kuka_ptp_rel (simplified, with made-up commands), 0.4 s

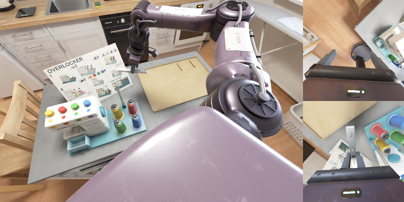R joints 98 64 -102 92 -70 6 79, 544 -331 241, 20 17 -97, -65 76 0, 17. L joints -24 138 20 97 -73 42 138, 466 383 397, -4 0 -100, 29 -96 -1, 110. Torso joints 821. Base. Head -44 57. Camera 106 -49 718, 38 -38 -84, -70 -72 0

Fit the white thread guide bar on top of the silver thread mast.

R: PTP_REL {A1 8.23, A2 -5.67, A3 -2.05, A4 8.26, A5 -2.92, A6 5.01, A7 -0.61}
R: GRIP(0.0)
L: PTP_REL {A1 0.05, A2 0.04, A3 0.00, A4 -0.03, A5 -0.06, A6 0.06, A7 -0.05}
